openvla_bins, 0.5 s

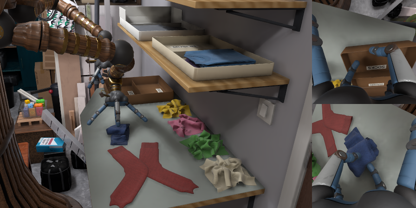R -197 107 1510, 9 96 -27, -16 28 95, 33, tips 0 -26 179, 146 0 157, 0 27 179, -146 0 158. L -305 -132 1817, -3 91 41, -82 -25 51, 50, tips 0 35 179, 146 0 158, 0 -35 179, -146 0 157. Camera 1552, 3 -91 -41

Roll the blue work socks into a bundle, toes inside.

129 132 127 128 128 128 17 128 135 128 128 128 128 128 121 128 128 128 128 128 128 128 128 128 128 65 128 128 128 128 128 128 128 128 128 128 128 128
